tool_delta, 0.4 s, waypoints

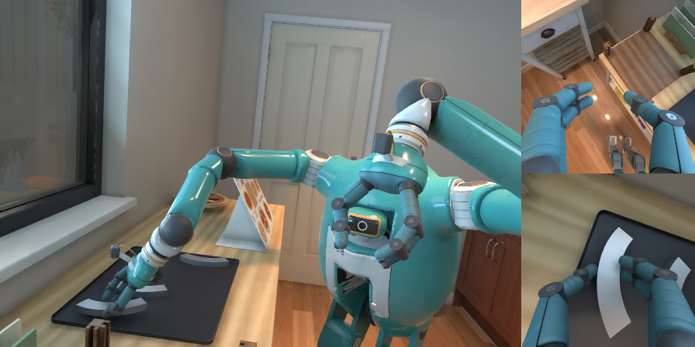R -293 461 757, -59 81 -1, -24 -17 96, 29, tips 0 -23 145, 12 23 147, -12 23 146. L 153 160 456, -36 84 -41, -74 1 67, 44, tips 0 31 145, 12 -30 146, -12 -30 147. Base. Camera 496, 2 17 99, 99 -10 0

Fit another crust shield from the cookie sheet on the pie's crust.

R539512441500500500483t500505499i500496499m500496499 L500500500500500500499t500499500i500500500m500500500 B500500500
